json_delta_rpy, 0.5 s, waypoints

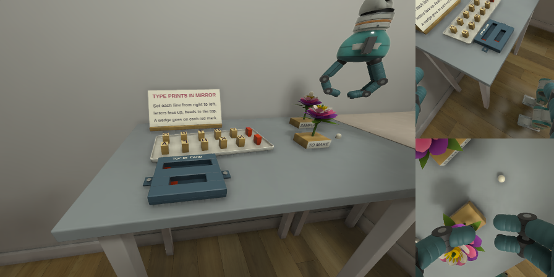R 483 -500 131, 0 1 -100, -72 -70 -1, 17, tips 0 -18 130, 12 16 131, -12 17 131. L 362 234 241, 28 -69 -67, -95 -32 -7, 126, tips 0 75 145, 12 -74 147, -12 -74 147. Base. Head -17 26. Camera 194 -27 209, 86 -26 -44, -29 -96 0

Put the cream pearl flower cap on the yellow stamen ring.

{"right": {"position": {"x": 0.4, "y": -44.4, "z": -79.5}, "rotation": {"roll": -0.4, "pitch": -0.2, "yaw": 3.4}, "grip": 0.10, "thumb": {"thumb_x": 0.0, "thumb_y": 1.0, "thumb_z": -1.5}, "index": {"index_x": 0.0, "index_y": -1.9, "index_z": -0.7}, "middle": {"middle_x": 0.0, "middle_y": -2.4, "middle_z": -1.0}}, "left": {"position": {"x": 0.2, "y": -0.2, "z": 0.3}}}
